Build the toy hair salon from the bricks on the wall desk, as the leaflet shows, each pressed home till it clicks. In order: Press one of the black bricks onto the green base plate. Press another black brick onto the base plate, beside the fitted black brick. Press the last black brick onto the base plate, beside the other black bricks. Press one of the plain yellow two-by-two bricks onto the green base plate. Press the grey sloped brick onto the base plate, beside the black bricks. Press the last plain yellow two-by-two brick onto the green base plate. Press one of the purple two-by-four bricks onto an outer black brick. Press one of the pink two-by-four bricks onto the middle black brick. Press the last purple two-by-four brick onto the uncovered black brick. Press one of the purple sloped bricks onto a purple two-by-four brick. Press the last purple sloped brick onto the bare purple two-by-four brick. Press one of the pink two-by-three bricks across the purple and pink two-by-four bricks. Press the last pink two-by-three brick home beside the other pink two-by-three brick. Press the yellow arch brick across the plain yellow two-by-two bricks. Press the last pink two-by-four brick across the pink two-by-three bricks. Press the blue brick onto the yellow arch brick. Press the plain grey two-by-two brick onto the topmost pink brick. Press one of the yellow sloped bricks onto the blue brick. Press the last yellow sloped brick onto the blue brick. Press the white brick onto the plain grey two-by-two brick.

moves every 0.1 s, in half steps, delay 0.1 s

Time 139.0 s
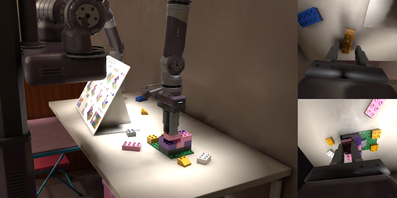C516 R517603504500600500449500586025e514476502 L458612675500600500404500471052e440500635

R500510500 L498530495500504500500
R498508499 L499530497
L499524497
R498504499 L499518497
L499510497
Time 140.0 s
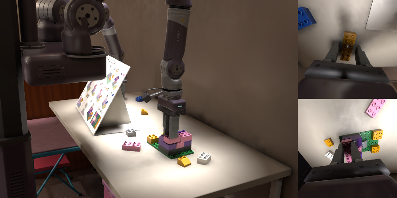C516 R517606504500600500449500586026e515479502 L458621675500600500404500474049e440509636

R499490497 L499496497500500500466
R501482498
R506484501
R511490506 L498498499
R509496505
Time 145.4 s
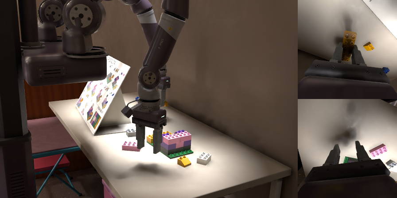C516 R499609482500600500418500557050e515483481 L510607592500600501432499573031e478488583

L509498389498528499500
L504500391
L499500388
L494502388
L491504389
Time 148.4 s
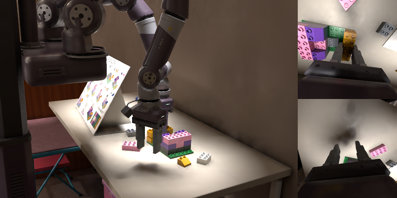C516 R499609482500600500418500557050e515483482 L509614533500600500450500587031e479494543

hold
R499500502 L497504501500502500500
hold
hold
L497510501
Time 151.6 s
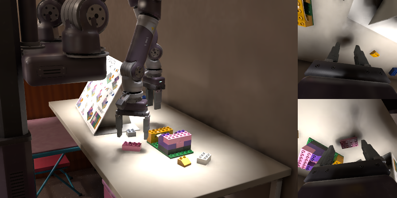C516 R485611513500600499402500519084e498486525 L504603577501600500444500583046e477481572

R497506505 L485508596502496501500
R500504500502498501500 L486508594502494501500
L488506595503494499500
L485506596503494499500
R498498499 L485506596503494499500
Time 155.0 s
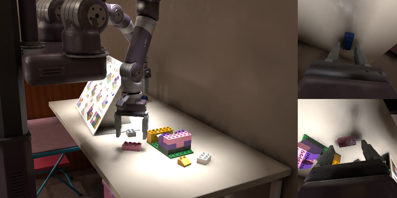C516 R484612515500600500401500516084e497487527 L491612671503600504431500572046e456510627

R502526496
R500530496 L499498497
R497526496
R497522496
R499516497
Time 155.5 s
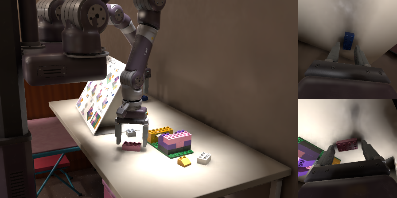C516 R485619514500600500401500516084e498494528 L491612671503600504431500572046e456510627

hold
R500500500501500498500
R500498500501500498460
R499498497500500500460
R499498497500500500460
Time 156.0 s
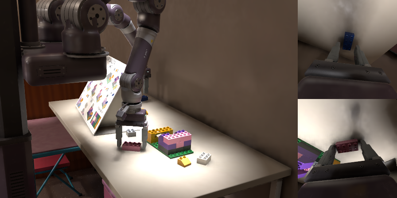C516 R484621514500600500401500516065e498497528 L491612671503600504431500572046e456510627

R499500497500500500490
R499500497500500500490
R499498497500500500490
hold
hold
R500500500
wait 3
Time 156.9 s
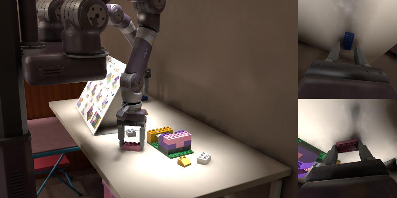C516 R485621514500600500401500516062e498496528 L491612671503600504431500572046e456510627

R499476497
R500452496
R510440494500494500500
R523434494500488500500
R540432492500480500500
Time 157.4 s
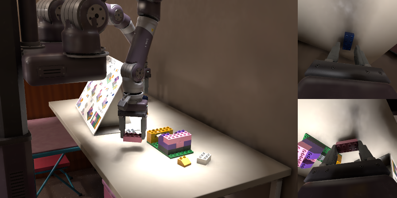C516 R486610514500600500401500513062e498487526 L491612671503600503431500572046e456510627

R552434487500474500500
R557450487500470500500
R558466488498470499500
R560480489498470499500
R556492489498472499500
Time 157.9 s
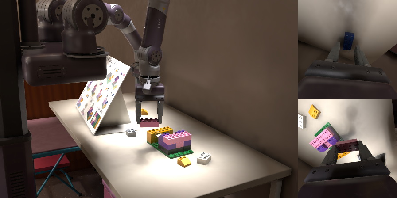C516 R501597512500600501401500488062e502470513 L491612671503600504431500572046e456510627

R558498490498472499500
R558502490500472500500
R556508489501472498500
R554512488501472498500
R546512491500476500500
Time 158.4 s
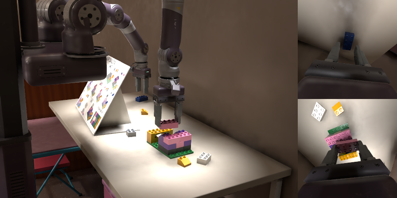C516 R516598509500600500408500461062e509471506 L491612671503600504431500572046e456510627

R537510495500482500500
R522508496501488498500
R514508496501494498500
R506506497
R501504498
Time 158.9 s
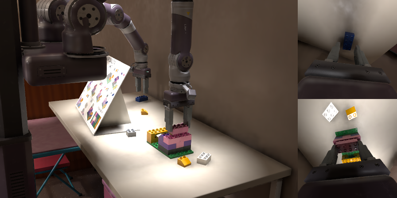C516 R524601508500600500413500450062e515474504 L491612671503600504431500572046e456510627

R498502499
R498500499500498500500
hold
hold
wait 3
R496504500 L497510496
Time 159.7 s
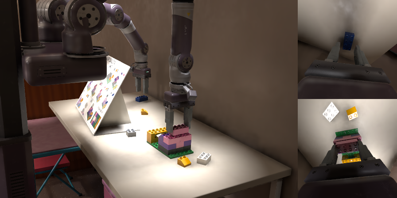C516 R524602508500600500414500449062e515475504 L491612671503600504431500572046e456510627

R496510500 L496524495
R497510501 L496530498499498502500
R498506499 L496530498
R498504499 L498526499500500500500
R499504497 L499520497
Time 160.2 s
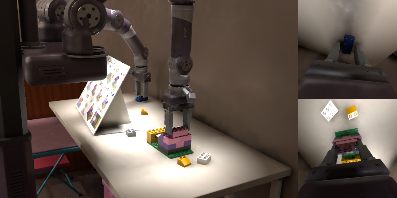C516 R524604509500600500414500449062e515477505 L491618671502600503430500571046e456517627

L499510497
Re513504505
hold
hold
R499512497 L499496497500500500460
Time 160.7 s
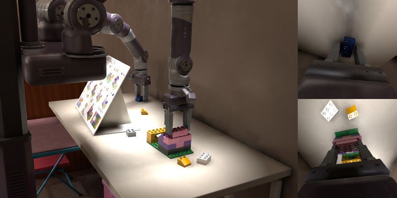C516 R524604509500600500414500449062e515477505 L491622671503600503430500572046e456520627

R499518497 L499496497500500500460
R499520497 L499498497500500500460
R499520497 L501498498500500500490
L501498498500500500490
L501498498500500500490
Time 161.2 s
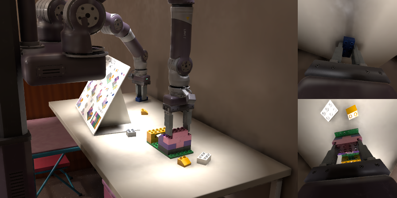C516 R524605509500600500414500449062e515478505 L491621671503600503430500572031e456520627

Re512520504
hold
hold
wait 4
R499510497
R497502496502500501510
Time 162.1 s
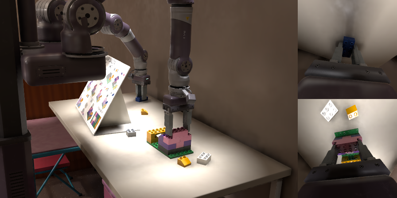C516 R524605509500600500414500449062e515478505 L491621671503600503430500572031e456520627

R497500496
R498498499
R498496499500500500500
R498494499 L497496496
R498476499 L499482488
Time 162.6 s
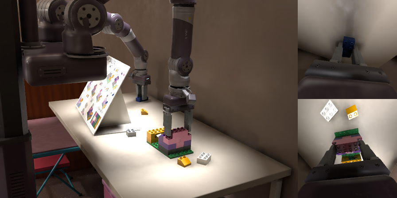C516 R524605509500600500414500449072e516478505 L491621671503600503430500572031e456520627

R499458497 L502470476500502500500
R502460488500502500500 L505468448
R504474475500506500500 L507472422499504502500
R508490464500510500500 L510476410
R513502455500512500500 L511482406497504501500
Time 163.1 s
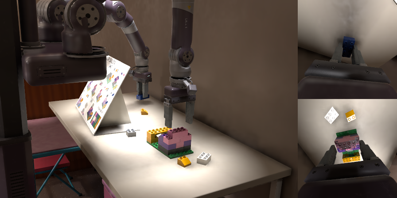C516 R524597505500600500412500452072e515470503 L492615658502600503432499573031e459506623

R516516449500514500500 L511486406497506501500
R517528448500516500500 L511488408497506501500
R517536448500516500500 L511490406497504501500
R514538453500514500500 L511490406497504501500
R511534463500510500500 L511490408497506501500
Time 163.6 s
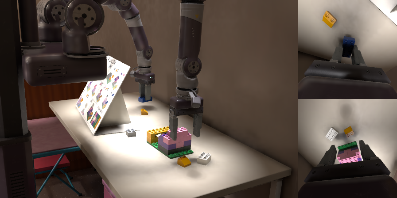C516 R528604492500600500406500465072e520476491 L496611633502600502435500576031e466494612

R510528473500508500500 L511490408
R505516487 L511490408499504502500
L511490408499506502500
L511492408497506501500
L511492408
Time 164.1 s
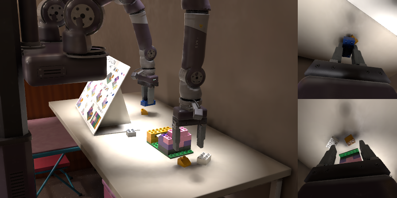C516 R530609487500600501405500469072e523482486 L499609608501600502439499579031e472488597

L511490408497504501500
L511490406498506499500
L511490408498506499500
L511490408
L511490408497504501500
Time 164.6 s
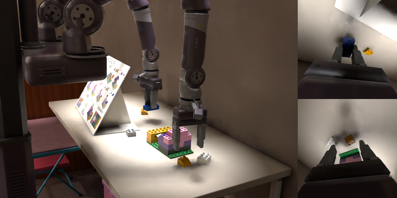C516 R530609487500600500405500469072e523482486 L502606584501600501442499582031e476484580

L511492408497506501500
L511492408498506499500
L511492408499504497500
L511494408499504497500
L511496406499504497500
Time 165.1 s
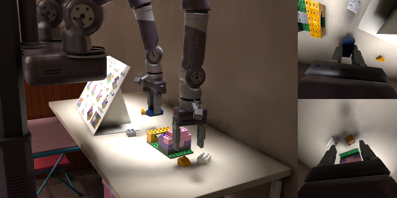C516 R530609487500600500405500469072e523482486 L505604559501600501446500584031e477482562

L512500409498504499500
L511504411498506499500
L509506423499504497500
L506508442501502498500
L506506463501502498500
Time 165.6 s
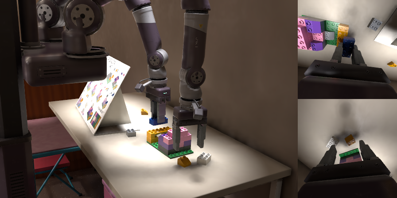C516 R530609487500600501405500469072e523482486 L508605536503600502449500586031e476485546

L501506480499502497500
L499504493
L498504499
R497498501 L498502499
hold
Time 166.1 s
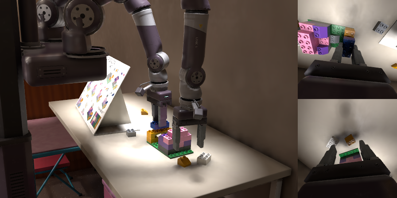C516 R530609487500600500405500469072e523482486 L509607532504600502450500587031e476487542

hold
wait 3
R496498503 L497500505
R495498504
hold
hold
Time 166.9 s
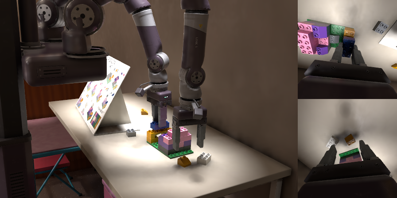C516 R530609488500600501405500469072e523482487 L509607533504600502450500587031e476488542

hold
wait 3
L498502499502500501500
L500508500
L500508500
L497506501
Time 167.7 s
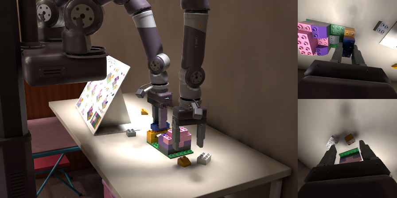C516 R530609488500600501405500469072e523482487 L509609533503600503450499587031e476489542

L497506501
hold
L497504501
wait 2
L497510501
L497518501
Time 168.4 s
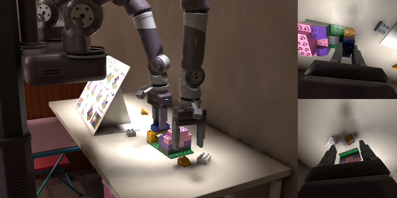C516 R530609488500600501405500469072e523482487 L509609533503600503450499587031e477490542

L497522501
L497522501
R500498500
L496520503
hold
hold
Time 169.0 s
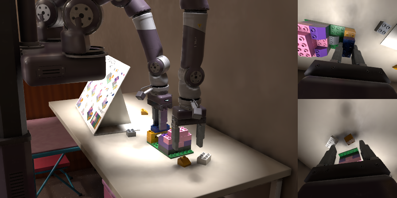C516 R530609488500600501405500469072e523482487 L509610532503600503450499587031e477491541

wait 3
L497510501
L496502503500500500510
L496500503
L497498501
hold
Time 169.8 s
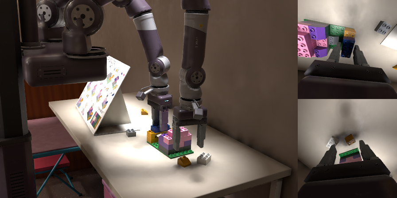C516 R530609488499600500405500469072e523482486 L509610533503600503450499587041e477491542

L496494500
L497480501
L497466505
L494462528499504502500
R495496504498500499478 L494468554499508502511
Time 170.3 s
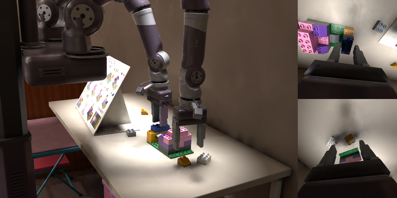C516 R530609488500600501405500469072e523482487 L509605534503600503450499587041e476487542

R485484515 L492484570499510502500
R473470529501500498500 L490498578501510503500
R458454548 L491506581501510503500
R446448562 L491510581499510502500
R436460573 L489512580499510502500
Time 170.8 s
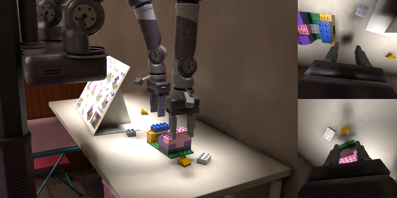C516 R524601496501600501405501469050e517476492 L507603553501600501459499591052e477482555

R430478580 L489510580502510501500
R429496582502500501500 L489510580502510501500
R429508582504500502500 L486508581500512500500
R430512585 L486508581500512500500
R430516585504500502500 L484508580502510501500
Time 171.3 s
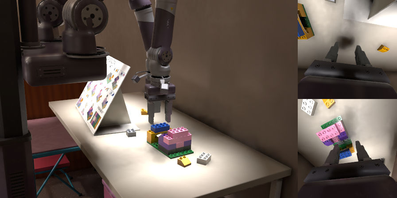C516 R508598515501600501405501469050e506471513 L505606573500600500467500595052e478484571

R431520583505500503500 L483508579502510501500
R432526581507498504500 L481508578502512501500
R433538575507500504500 L479508577500512500500
R435546570507500504500 L477508576501510498500
R446538555 L477508576503510499500
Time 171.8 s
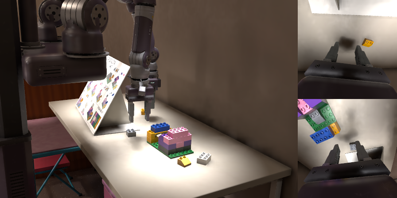C516 R489606539499600504405500469050e492477536 L500609597500600499479501598052e475486587

R459526539505500503500 L478510575503512499500
R474514523 L480508562502510501500
R485506510 L484504546502508501500
R495504502 L491502529
R498506499 L494500515
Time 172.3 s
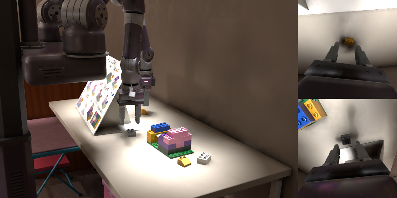C516 R481611547498600507405500469050e483484545 L495611614500600500488500599052e471489600

L497502505
R499500497501500498500 L500504500
hold
L499498497501502498500
L498498499
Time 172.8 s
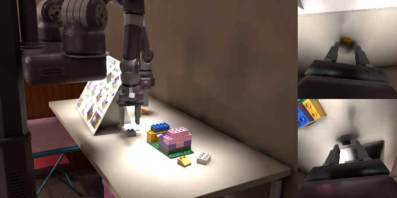C516 R481612547498600507405501469050e483485545 L494612615500600500488500599052e470490601

L498498499500500500500
hold
hold
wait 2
R499498497 L500498496
R500498496
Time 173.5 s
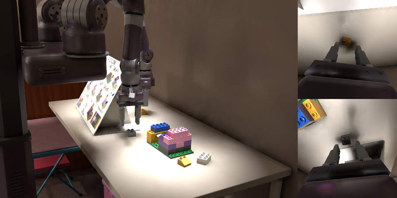C516 R481612547498600507405501469050e483485545 L494612615500600500488500599052e470490601

L500498496
hold
R499500497
hold
R499506497
R501516494497498501500
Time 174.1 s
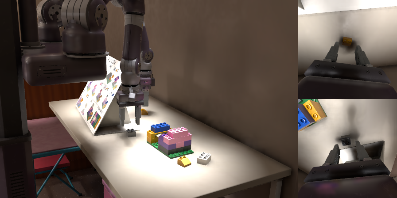C516 R481612547498600507405501469050e483485545 L495612615500600500488500599052e470490601

R504526493
R502530496498498499500
R499528497
R497522496
R499514497
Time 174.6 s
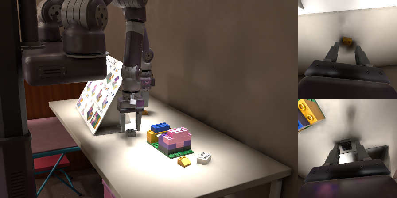C516 R482618546498600505405500468050e484492546 L495612615500600500488500599052e470490601

hold
hold
R498498499500500500460
R498498499500500500460
R498498499502500501460
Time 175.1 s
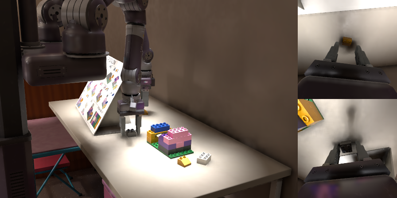C516 R482621546498600505405500468046e484494546 L495612615500600500488500599052e470490601

R499498497502500501490
R499498497500500500490
R499498497500500500490
hold
hold
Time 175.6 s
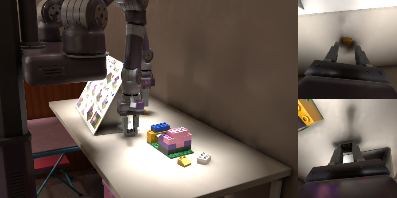C516 R481621546498600506405500468030e485494546 L495612615500600500488500599052e470490601

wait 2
R503482495
R509462487
R522446467498496499500
R537436447495492497500
R546434439495492497500
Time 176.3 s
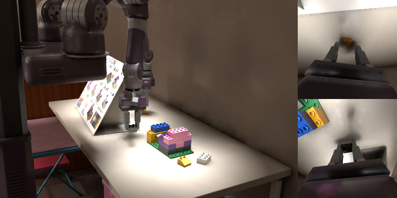C516 R484613543498600506406500467030e487486542 L495612615500600500488500599052e470490601

R551440434495492497500
R559452436496490498500
R567462438496490498500
R575468440498490499500 L498498499
R578472439500490500500
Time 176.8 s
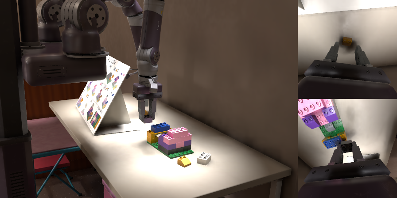C516 R499599526499600503409500459030e500472524 L495612615500600500488500599052e470490601

R579478440500490500500
R579482445500490500500
R567492452500492500500
R551506464500494500500
R533510477
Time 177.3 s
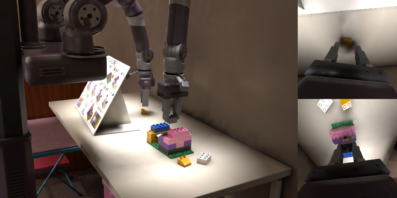C516 R519594512497600504413500451030e516467507 L495612615500600500488500599052e470490601

R516508486502498501500
R506506494
R500506500
hold
hold
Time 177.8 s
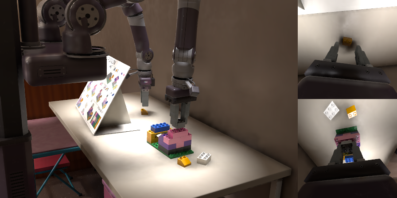C516 R524597508497600505414500449030e521470503 L495612614500600500488500599052e470490601

hold
hold
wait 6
R494500499
hold
hold
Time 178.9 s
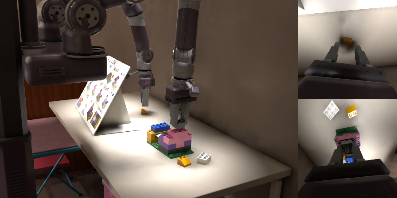C516 R524597508497600505414500449030e521470503 L495612614500600500488500599052e470490601

hold
R496506500 L497512496
R494510499498500499500 L497524494
R494510499 L497528496
R496508500 L498528499
